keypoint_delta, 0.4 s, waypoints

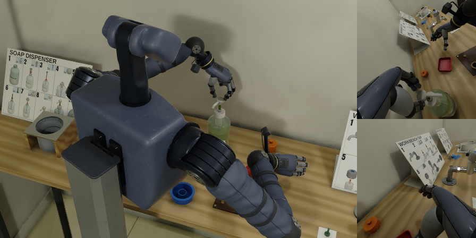R 377 1224 1233, 10 71 70, 99 0 -14, 96, tips 16 -23 117, 21 117 117, 4 117 119, -13 118 115, -28 113 96. L 151 1087 1446, 0 100 0, -98 0 18, 27, tips 15 -27 124, 24 -68 125, 6 -70 126, -10 -40 66, -22 -39 60. Base. Camera 2201, 0 64 77, 100 1 0

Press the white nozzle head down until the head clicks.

R500500500504500499495500500t500500500m500500500r500500500l499502498 L500498500486499503515499497t500508500i500493500m501494499r500500500l500500500 B500500500
